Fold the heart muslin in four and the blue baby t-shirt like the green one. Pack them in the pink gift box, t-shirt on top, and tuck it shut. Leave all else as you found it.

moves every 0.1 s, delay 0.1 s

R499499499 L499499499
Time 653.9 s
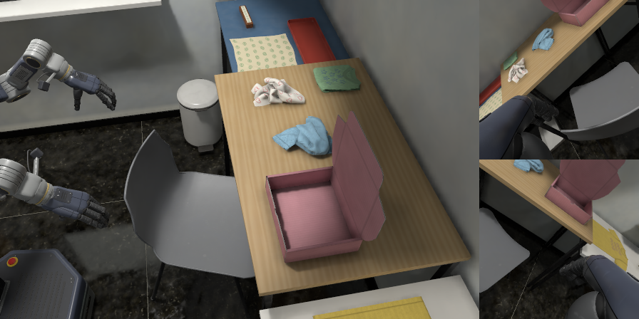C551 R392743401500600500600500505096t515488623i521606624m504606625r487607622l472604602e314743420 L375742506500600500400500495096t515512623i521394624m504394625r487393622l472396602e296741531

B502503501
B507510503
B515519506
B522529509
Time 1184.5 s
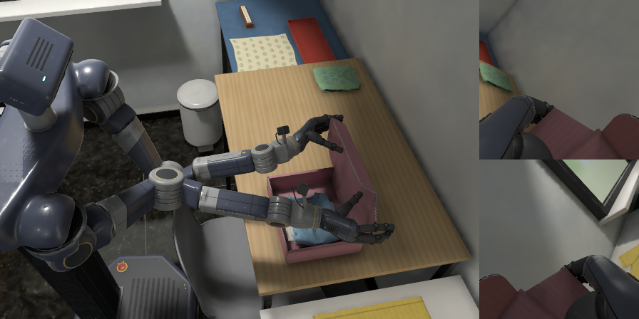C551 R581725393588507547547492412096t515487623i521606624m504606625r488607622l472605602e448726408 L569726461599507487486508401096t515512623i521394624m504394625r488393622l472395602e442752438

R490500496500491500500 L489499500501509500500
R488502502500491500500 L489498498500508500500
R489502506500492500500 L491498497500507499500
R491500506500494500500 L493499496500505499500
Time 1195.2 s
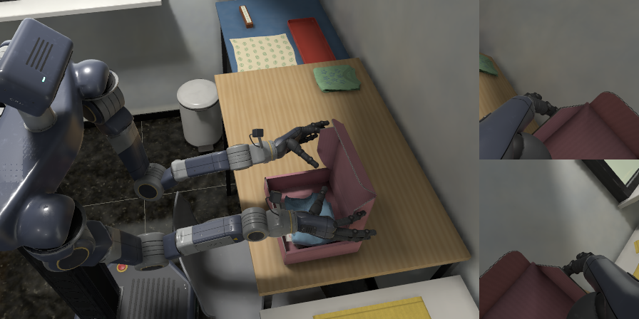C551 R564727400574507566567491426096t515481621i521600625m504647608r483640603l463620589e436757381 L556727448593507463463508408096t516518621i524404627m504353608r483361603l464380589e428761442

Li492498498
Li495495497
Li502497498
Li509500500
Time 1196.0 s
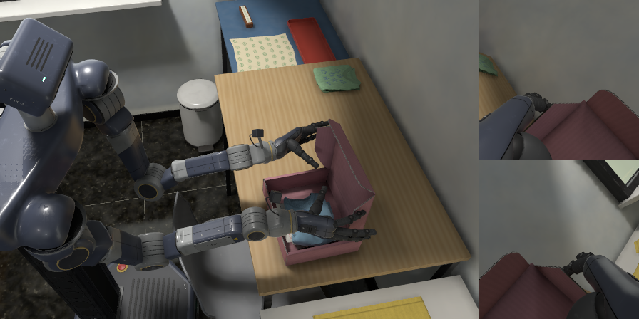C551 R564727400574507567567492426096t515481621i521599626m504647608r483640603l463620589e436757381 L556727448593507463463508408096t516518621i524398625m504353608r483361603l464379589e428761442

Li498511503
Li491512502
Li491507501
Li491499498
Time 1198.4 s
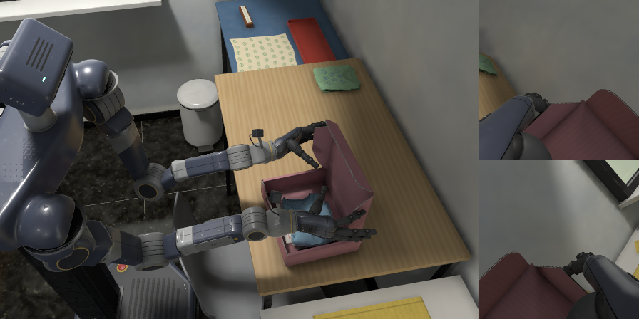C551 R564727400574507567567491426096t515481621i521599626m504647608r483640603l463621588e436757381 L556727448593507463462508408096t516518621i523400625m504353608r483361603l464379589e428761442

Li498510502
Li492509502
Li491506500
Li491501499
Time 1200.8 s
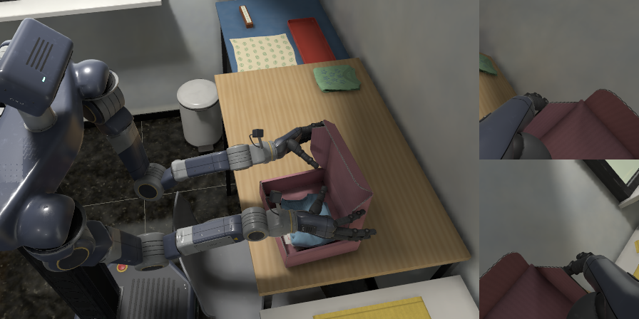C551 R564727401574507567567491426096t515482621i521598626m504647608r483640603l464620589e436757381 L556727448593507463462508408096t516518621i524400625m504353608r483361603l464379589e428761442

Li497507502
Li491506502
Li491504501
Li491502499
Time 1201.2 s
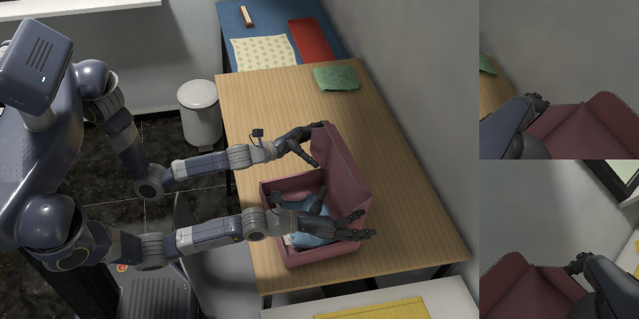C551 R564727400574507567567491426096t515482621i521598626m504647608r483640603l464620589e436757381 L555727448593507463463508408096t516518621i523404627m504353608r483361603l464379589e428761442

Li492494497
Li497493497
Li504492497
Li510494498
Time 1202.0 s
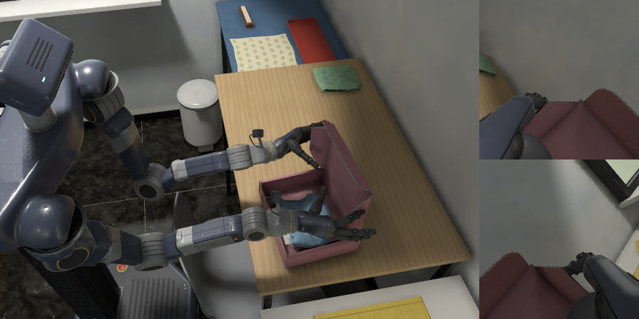C551 R564727401574507567567491426096t515482621i521598626m504647608r483640603l464621589e436757381 L556727448593507463462508408096t516518621i525397624m504353608r483361603l464379589e428761442

Li495508503
R499499500 L499499500i491508502
R501499495 L500499505i491508501
R503500490 L501499510i491501499
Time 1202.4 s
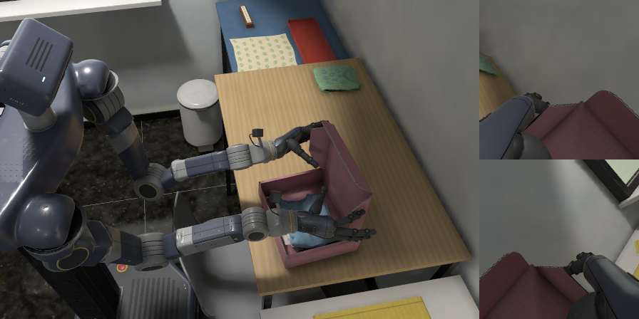C551 R564727400574507567567491426096t515482621i521598626m504647608r483640603l464621589e436757381 L555727448593506463462508408096t516518621i523404627m504353608r483361603l464379589e428761442

R506500487 L503500514i493493497
R507499487 L504500515i498492497
R507499487 L505499515i505492497
R506499488 L504498514i507498500
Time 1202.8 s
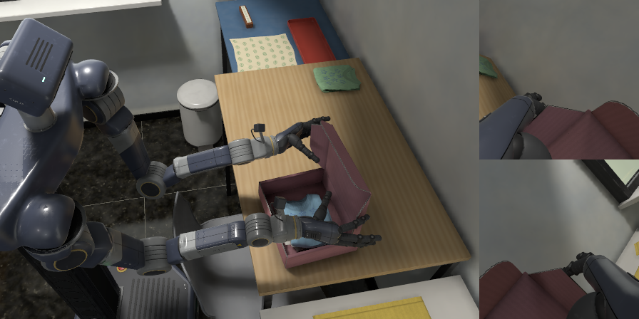C551 R567727396574507567567491427096t515482621i521595627m504647608r483640603l464621588e439757377 L557727453593507463462508408096t515518621i514401625m504353608r483361603l464379589e429761444

R504499491 L502499512i505501501
R502499494 L501500508
R501499496 L499499504
L499499501i500501501
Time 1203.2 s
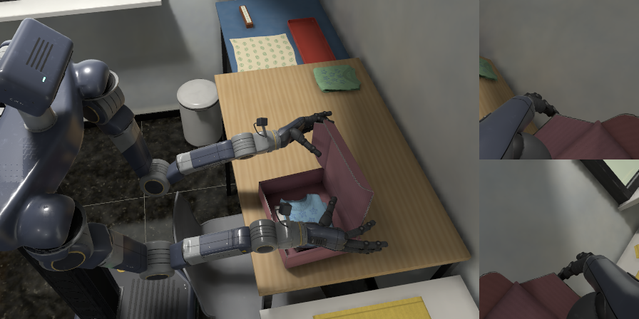C551 R570727392574507567567491426096t515482621i521595627m504647608r483640603l464621588e442756375 L559727458593507463462509408096t516518621i521400625m504353608r483361603l464379589e431761446

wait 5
R499499500
hold
hold
Li500496499
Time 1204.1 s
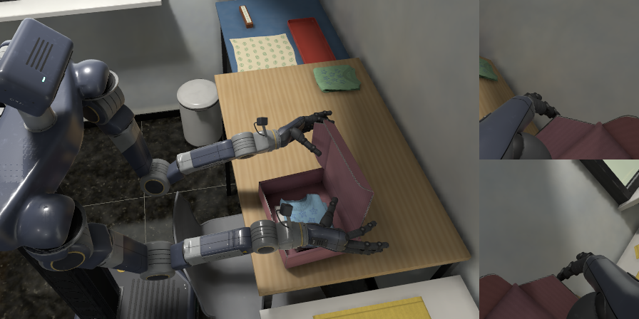C551 R570727392574507567567491426096t515482621i521595627m504647608r483640603l463621588e442756374 L559727459593507463462509408096t516518621i521401626m504353608r483361603l464379589e431760446

hold
hold
Li500498500
Li500498500
Li500497499
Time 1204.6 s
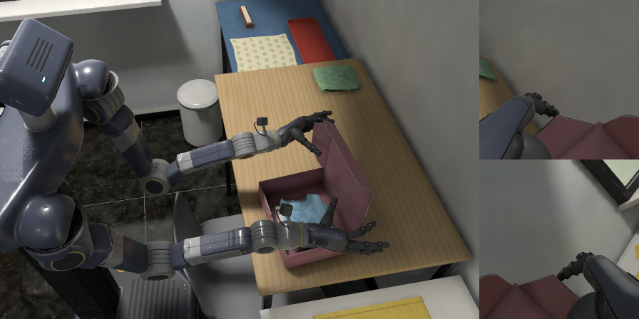C551 R570727392574507567567491426096t515482621i521595627m504647608r483640603l463621588e442756374 L559727459593507463462509408096t516518621i521396625m504353608r483361603l464379589e431760446

hold
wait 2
Ri500503500
Ri500505499
Ri500507498
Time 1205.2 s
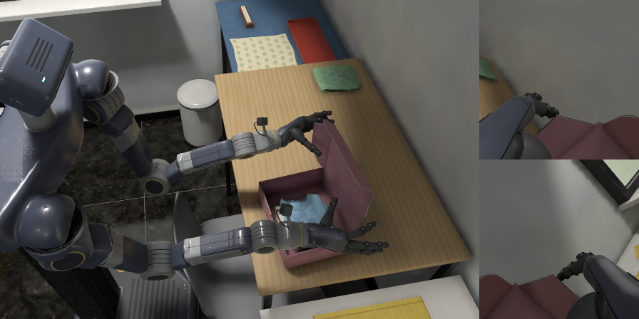C551 R570727392574507567567491426096t515482621i521596627m504647608r483640603l463621588e442756374 L559727459593507463462509408096t516518621i521397625m504353608r483361603l464379589e431760446

Ri500508498
Ri500505499
hold
Ri500501500
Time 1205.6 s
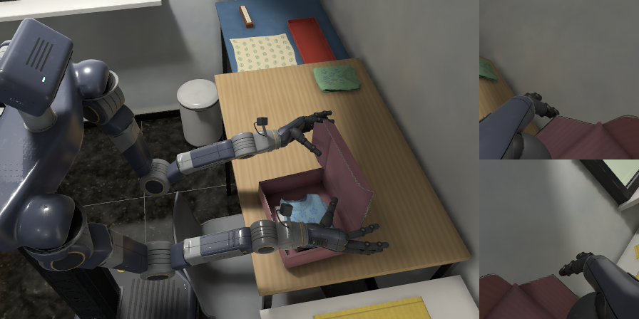C551 R570727392574507567567491426096t515481621i521605624m504647608r483640603l463621588e442756374 L559727459593507463462509408096t516518621i521397625m504353608r483361603l464379589e431760446

hold
hold
hold
R497496501503500501500 L490496496497494500500
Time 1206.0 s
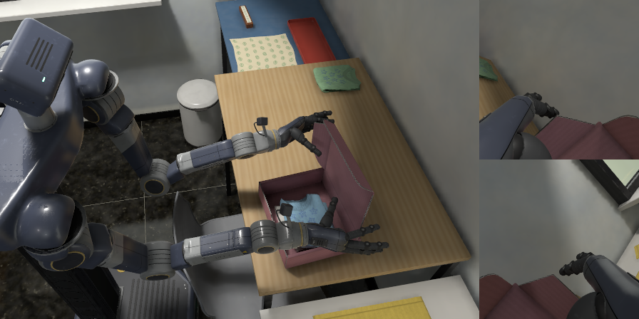C551 R570727392574507567567491426096t515481621i521606624m504647608r483640603l463621588e442756374 L559727459593507463462509408096t516518621i521396625m504353608r483361603l464379589e431760446

R496493502506501502500 L482493493494489501500
R494492502507501503500 L479491491493487501500
R495493503506502504500 L481492492493486500500
R498494505503505502500 L490496493495488500500
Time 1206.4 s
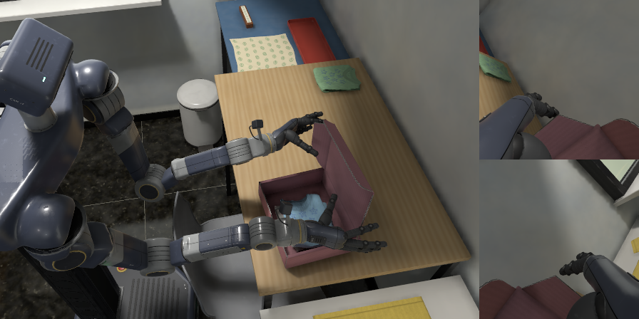C551 R569725392574505567567499426096t515481621i521606624m504647608r483640603l463621588e441756377 L553725457597506475474502403096t516518621i521396625m504353608r483361603l464379589e428760440

R499498508501507500500 L499498493499490500500
R496501510500505500500 L502499492
R494500510 L500498490e502496492
R492499509500502500500 L499499490500501500500i501498499
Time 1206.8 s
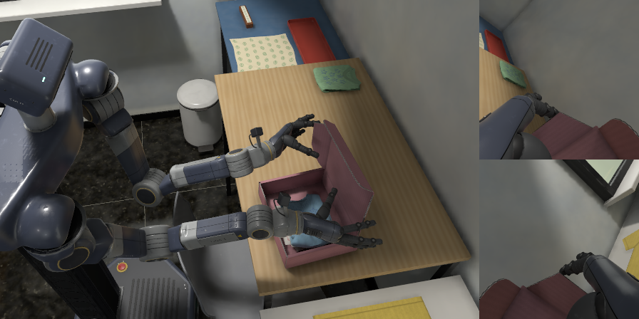C551 R568724395579505561561502421096t515481621i521606624m504647608r483640603l463621588e439753386 L552724454599505488489498401096t516518621i521396625m504353608r483361603l464379589e429758435

R491499510500502500500i500498500 L500498488500503500500i501497499
R490499512i500496501 L501499488500504500500i502497499
R491499513i499492503 L502499488500506500500i502496498
R492499512500497500500 L502500489499509500500i501500500
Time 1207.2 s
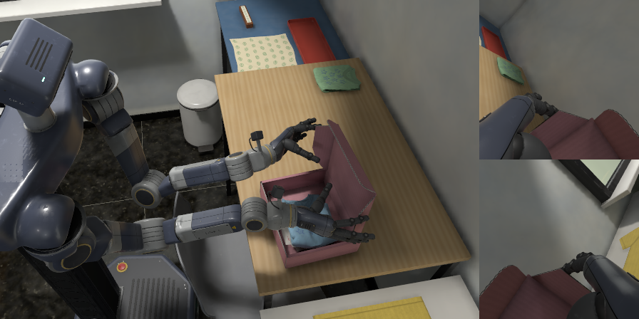C551 R565724399581505559559502419096t515481621i521606624m504647608r483640603l463621588e436752391 L552724449599505485485498401096t516518621i521392623m504353608r483361603l464379589e429757433

R492499511501493500500i499492502 L501500491499513500500i500503501
R494500507501490500500i499493502 L501500494500515500500i499503501
R495500504500489500500 L500499497500516499500i498504501
R496500502500489500500i500492502 L499499500499515499500i497503501
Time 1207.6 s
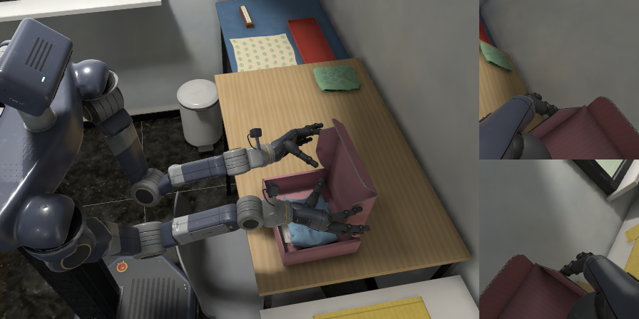C551 R561724403575504566566503425096t515481621i521603625m504647608r483640603l463621588e435755387 L553724445595505468468497405096t516518621i522394624m504353609r483361603l464379589e428759436

R497500502501489500500i500493502 L499499501499513500500i497501500
R497500502i500495501 L499499500500508500500i498498499
R498500501500497500500i499495501 Li499499499
Ri499496501 Li501497499
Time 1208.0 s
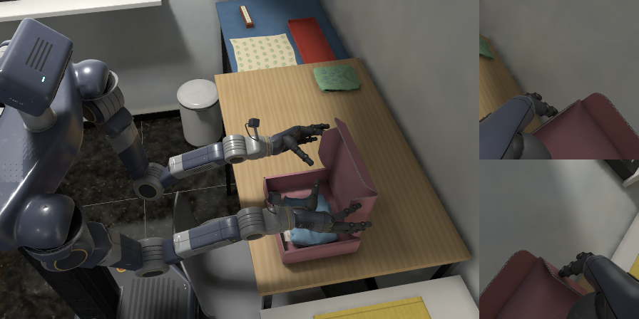C551 R560724404566504575575503434096t515482621i521603625m504647608r483640603l463621588e437758377 L553723445588504452453497412096t516518621i519393624m504353609r483361603l464379589e428761443

R499499501i498492502 Li503497499
Li505498499
Li505504502
Ri499492502 Li504507503
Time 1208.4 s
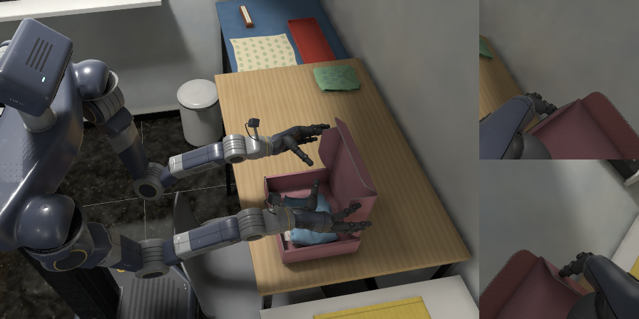C551 R560724404565504576576503435096t515482621i521602625m504647608r483640603l463621588e437758377 L553724445588504452452497412096t516518621i521389622m504353608r483361603l464379589e428761443

L499499498i502509503
Li499512504
Ri500494502 Li496514504
Ri500495501 Li494514504
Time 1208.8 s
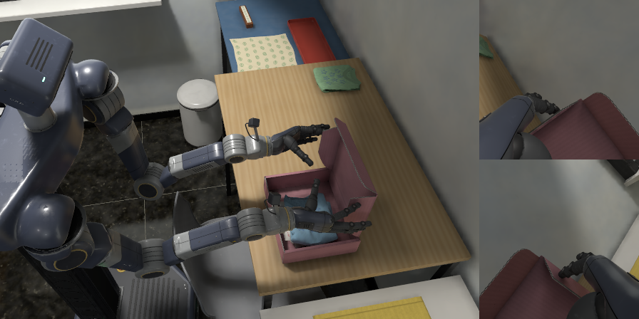C551 R560724404565504576576503435096t515482621i520601626m504647608r483640603l463621588e437758377 L553724445588504452452497412096t516518621i524393624m504353608r483361603l464379589e427761443

Ri501498501 Li494511503
Ri501501500 Li495506501
Ri501502500 Li498501500
Ri501502499 Li501493498
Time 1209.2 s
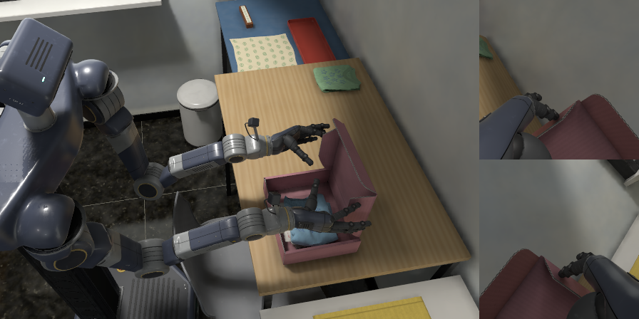C551 R560724404565504576576503435096t515482621i521603625m504647608r483640603l463621588e437758377 L553723445588504452452497412096t516518621i518402626m504353608r483361603l464379589e428761443

Ri500503499 Li505492498
Ri499505498 Li508493498
Ri499506498 Li510494497
Ri498502499 Li508497499
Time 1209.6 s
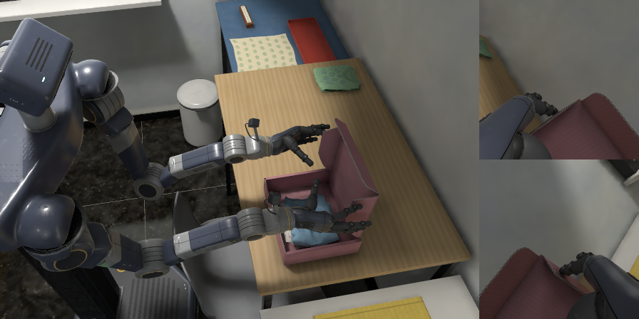C551 R560724404565504576576503435096t515482621i522608623m504647608r483640603l463621588e437758377 L553724445588504452452497412096t515518621i522392623m504353608r483361603l464379589e428761443

Ri498496501 Li503500500
Ri498489504 Li495504502
Li491509503
Li492509503
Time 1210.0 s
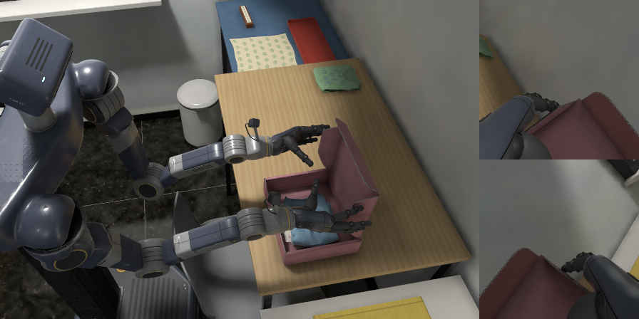C551 R560724404565504576576503435096t515481621i521610622m504647608r483640603l463621588e437758377 L553724445588504452452497412096t516518621i527388622m504353608r483361603l464379589e428761443

Ri499494502
hold
hold
R497499496500492501500 L497500499499506501500
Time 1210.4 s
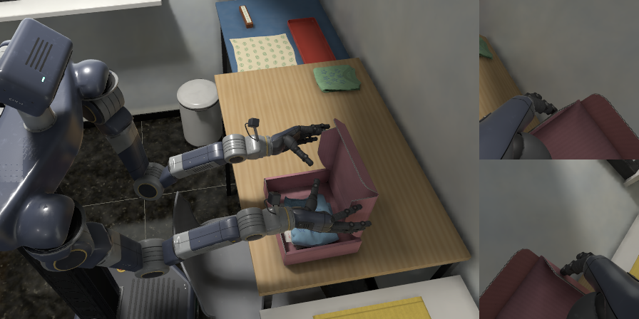C551 R560724404565504576575503434096t515482621i520606624m504647608r483640603l463621588e437758377 L553723445588504452452497412096t516518621i520392623m504353608r483361603l464379589e428761443

R495498492501485503500 L494500500498512503500
R492498491501484505500 L491499501498514505500
R488498495500485506500 L489499500498515506500
R484499496500486507500 L485500500497514507500
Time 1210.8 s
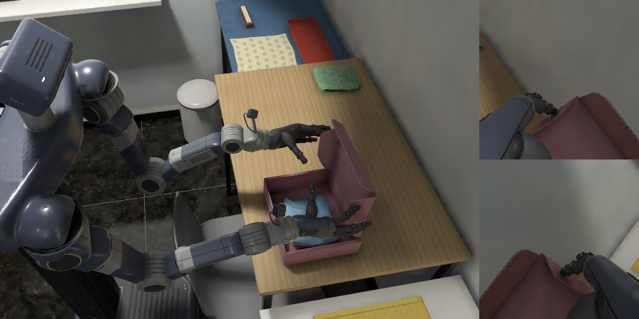C551 R557723401550506586586508449096t515482621i520606624m504647608r483640603l463621588e440758368 L550723445579506439439492421096t516518621i520392623m504353609r483361603l464379589e428762449

R481500496500487509500 L481501500496513508500
R478502495500489510500 L478502499496512510500
R476504494501491511500 L476504499496511511500
R476507494501492512500 L475507499496510512500
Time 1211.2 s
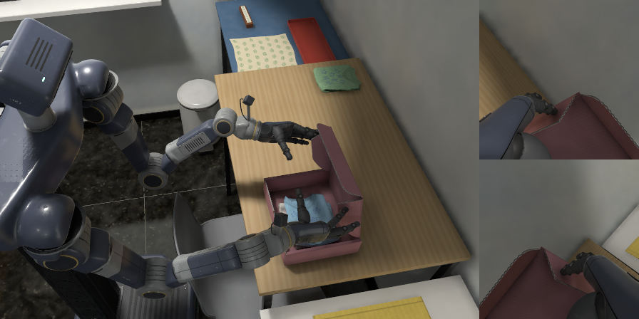C551 R548724399533512593591520465096t515482621i520607624m504647608r483640603l463621588e442758363 L541724445566512426428480433096t516518621i520392623m504353609r483361603l464379589e428763455

R476510495500493512500 L475510499495509512500
R477513495500494512500 L477512500495507511500
R479514494500496512500 L479513501496505511500
R482515496500498511500 L481514500497503510500
